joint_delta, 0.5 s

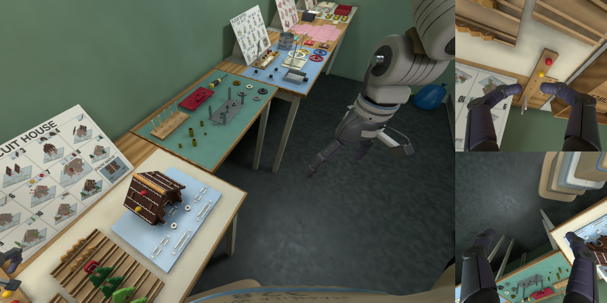R joints 134 53 -121 132 -77 21 68, 294 -330 312, 0 0 -100, -11 99 0, 123, tips 0 -70 146, 0 70 147. L joints 84 66 -118 110 -64 -31 110, 310 487 93, 14 29 -95, -92 40 -1, 28, tips 0 22 130, 0 -22 131. Torso joints 660. Base. Camera 90 -20 675, 63 -17 -76, -26 -97 0

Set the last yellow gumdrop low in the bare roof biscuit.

R500500500500500500500499t500500500 L433490489404565490498501t500500500i500500500 B500500500
